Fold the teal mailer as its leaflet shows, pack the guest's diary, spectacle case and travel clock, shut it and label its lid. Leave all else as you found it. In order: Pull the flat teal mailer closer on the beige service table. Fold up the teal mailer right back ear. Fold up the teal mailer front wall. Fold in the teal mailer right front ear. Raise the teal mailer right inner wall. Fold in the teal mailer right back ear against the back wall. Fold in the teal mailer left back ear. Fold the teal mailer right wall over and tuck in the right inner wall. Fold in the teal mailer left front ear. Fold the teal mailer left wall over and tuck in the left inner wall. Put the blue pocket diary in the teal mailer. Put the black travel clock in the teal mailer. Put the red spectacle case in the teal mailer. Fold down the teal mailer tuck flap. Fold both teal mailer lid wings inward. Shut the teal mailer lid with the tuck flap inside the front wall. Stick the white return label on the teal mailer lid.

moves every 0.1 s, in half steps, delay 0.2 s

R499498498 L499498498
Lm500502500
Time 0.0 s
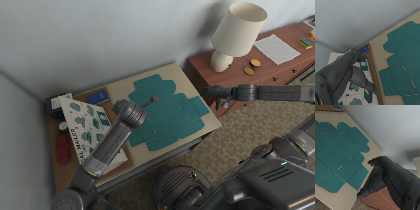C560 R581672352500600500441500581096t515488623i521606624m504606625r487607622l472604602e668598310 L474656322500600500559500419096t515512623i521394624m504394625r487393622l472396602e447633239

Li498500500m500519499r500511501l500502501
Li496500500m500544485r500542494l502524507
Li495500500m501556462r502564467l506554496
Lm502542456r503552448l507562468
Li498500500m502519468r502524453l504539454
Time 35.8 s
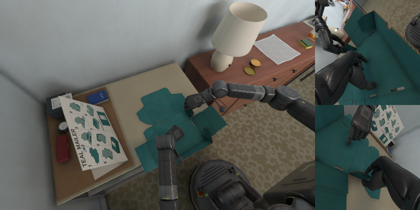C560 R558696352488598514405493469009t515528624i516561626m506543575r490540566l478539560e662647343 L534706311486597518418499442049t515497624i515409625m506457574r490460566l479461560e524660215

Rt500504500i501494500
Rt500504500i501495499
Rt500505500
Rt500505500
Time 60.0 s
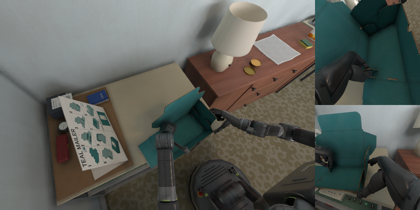C560 R585690328428569495466471590096t515488623i523608623m506606625r490540566l479539560e701699318 L525699314489599507455501411000t515460624i517449625m506455563r490457556l478458551e523655214

Ri501497501
R499502503 Lt509462477i508536476
Ri501496501
Ri500490502m500497500
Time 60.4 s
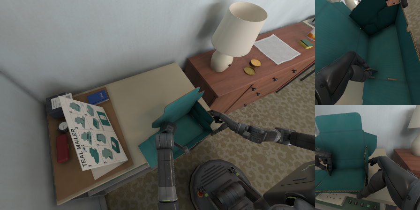C560 R583691326426567500472470591096t515487623i524609623m506606625r490540566l479539560e696702313 L525699314489599507455501411000t515460624i517449625m506455563r490457556l478458551e523655214

R499496503504502499500i500485502m500491500
R497490503510506498500i500481502m500488500
R495488504513504499500i501484501m500488500
R493492503513502501500i501485501m500488500
R493494503516502502500i501493500m500488500
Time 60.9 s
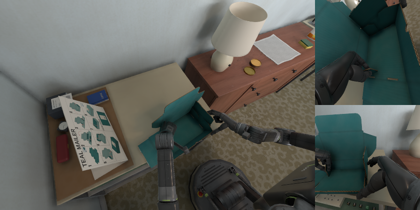C560 R583690327427568504474467591096t515487623i523597625m506598625r490540566l479539560e695702312 L525699314489599507455501411000t515460624i517449625m506455563r490457556l478458551e523655214

R493494503516502502500i501494500m500495500
R491494504517500504500i501495500m500495500
R491494504517498506500t500508503i501497501m500499500l500500499
R490498502517490504500t500515504i501495501m500496500r500500497l500500497
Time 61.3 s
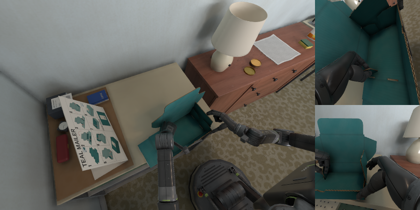C560 R582688328426566513477457588084t515487623i522586625m506585625r490540566l479539560e693702311 L525699314489599507455501411000t515460624i517449625m506455563r490457556l478458551e523655214

R489500500513480499500t500520504i501493500m500494499
R486500497508472493500t500514503i501494500m500496499r500500497e516470552
R485502495502468488500t499506501m500497499r500500497l501500498
R490506497493476488500t499500500m500499500l500500498
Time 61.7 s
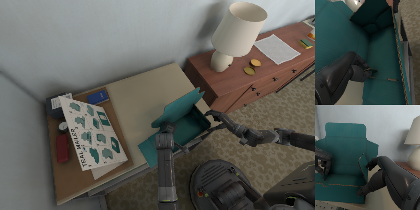C560 R580688329424563515473448581071t516497626i522584626m506581625r490540564l479540557e696701313 L525699314489599507455501411000t515460624i517449625m506455563r490457556l478458551e523655214

R496508500483490490500r500501498l500501498
R498510501481500490500
R500514500481506490500
R501518502483508490500t501501500l500500501
